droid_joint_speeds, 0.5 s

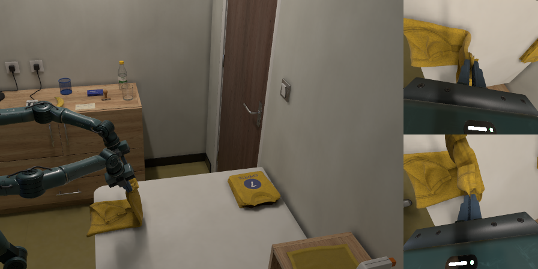R joints 92 9 -103 44 -80 59 -58, 687 -65 986, 33 22 -92, 94 -1 34, 2. L joints 89 13 -97 47 -86 61 -58, 686 88 980, 34 -20 -92, 94 0 34, 7. Torso joints 433. Base. Camera 620 -1454 2077, 22 83 -51, 97 -24 3

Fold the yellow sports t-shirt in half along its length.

[0.13, 0.35, -0.21, 0.87, -0.39, -0.30, 0.65, 0.98, 0.06, 0.34, -0.17, 0.82, -0.37, -0.26, 0.61, 0.93, 0.000, 0.000, 0.000, 0.000]
